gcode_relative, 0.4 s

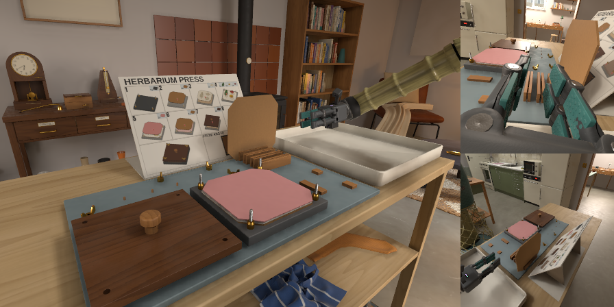R 892 -430 956, 25 97 -7, 95 -26 -18, 30. Base. Camera 555 380 1140, 60 -72 -34, -77 -64 1

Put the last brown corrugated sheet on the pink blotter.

G91 G1 X58.9 Y-22.0 Z-4.8 A0.8 B-7.9 C0.1 S30.0
M100 (base) -0.1 0.0 0.0
